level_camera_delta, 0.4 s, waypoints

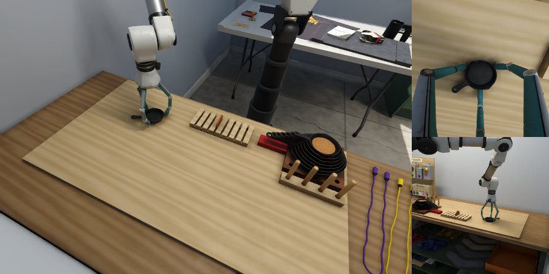R -177 566 635, 0 100 0, 71 0 -71, 80, tips 0 -46 199, 41 24 200, -41 23 200. Base. Camera 596, 4 73 68, 100 -6 0

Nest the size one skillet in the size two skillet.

R502485499500500500481t500510499i487492499m512493499
